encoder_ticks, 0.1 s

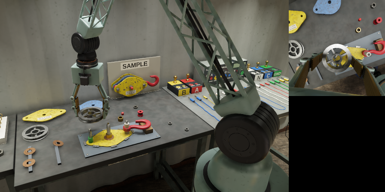R joints 62 32 117 1 30 57, 344 -599 132, 2 -2 -100, -87 50 -2, 117. Torso joints 147. Camera 520 376 694, -38 -82 -44, -91 42 1
2759,2416,3374,2056,2386,2694,117,147

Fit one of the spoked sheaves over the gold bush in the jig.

2776,2389,3436,2048,2366,2684,105,147
